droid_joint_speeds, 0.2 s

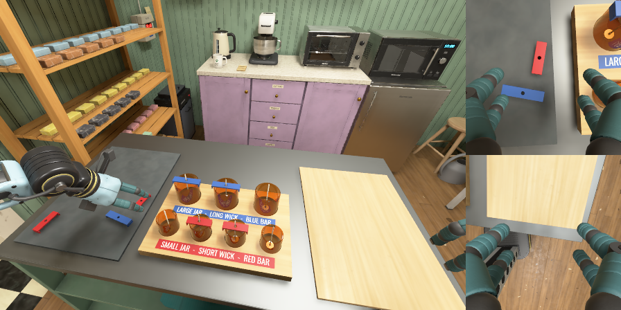R joints 80 118 -51 140 -69 94 -62, 283 -381 233, 21 -1 -98, -4 -100 0, 76, tips 19 -46 131, 19 46 131, -19 46 131, -19 -47 131. L joints 113 70 -120 115 -103 54 -55, 524 271 101, 46 -13 -88, -26 -97 0, 90, tips 19 53 131, 19 -53 131, -19 -53 131, -19 52 131. Torso joints 714. Base. Camera 138 -4 546, 78 -3 -62, -4 -100 0

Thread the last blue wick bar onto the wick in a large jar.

[0.00, 0.01, -0.01, 0.00, 0.00, -0.01, 0.00, 0.31, 0.000, 0.000, 0.000, 0.000, 0.000, 0.000, 0.000, 0.000, 0.000, 0.000, 0.000, 0.000, -0.14, -0.02, -0.12, -0.45, 0.47, -0.19, -1.05, 0.19, 0.000, 0.000, 0.000, 0.000, 0.000, 0.000, 0.000, 0.000, 0.000, 0.000, 0.000, 0.000, 0.002, 0.000, 0.000, 0.00]
